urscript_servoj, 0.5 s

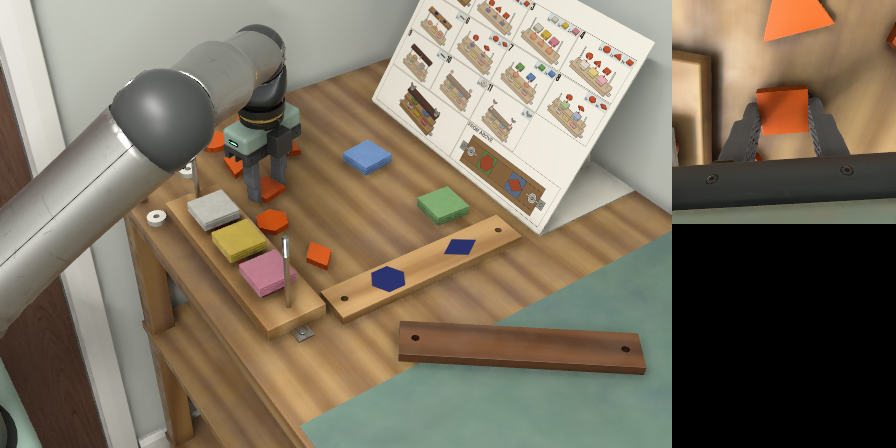R joints 18 51 60 90 -47 67 -54, 574 184 833, 0 0 -100, 96 27 0, 40. Torso joints 398. Camera 90 -766 1662, 41 64 -65, 84 -54 0
servoj([0.3200, 0.8814, 1.0398, 1.5783, -0.8145, 1.1654, -0.9445])
rq_move(163)
set_torso([0.398])

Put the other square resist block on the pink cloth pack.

servoj([0.4441, 0.7701, 1.1058, 1.6469, -0.7377, 1.1959, -0.9553])
rq_move(185)
set_torso([0.397])
